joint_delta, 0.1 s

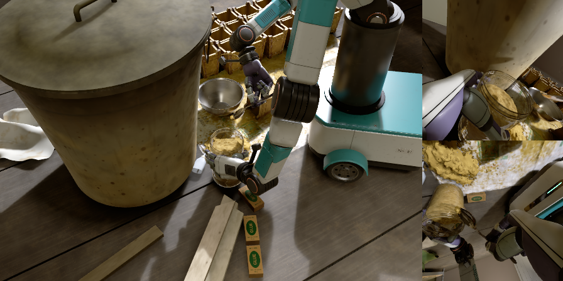R joints 36 19 -61 94 70 -64 146, 315 148 267, -11 98 -15, -58 -18 -79, 0, tips 16 41 121, 23 54 121, 6 54 122, -8 29 64, -17 31 56. L joints 33 43 -80 48 41 55 81, 387 254 134, 15 -88 -44, -98 -19 6, 93, tips 11 11 120, 22 -113 114, 3 -106 122, -13 -105 119, -28 -97 101. Torso joints 5. Camera 181 1194 1204, 18 -66 -72, -98 -22 -4

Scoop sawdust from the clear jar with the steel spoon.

R480564499550443528474500t502512495i499494498m500495498r500500499l500500501 L500501500502500499500498t500496500i500499500m501508502r500501500l500500500
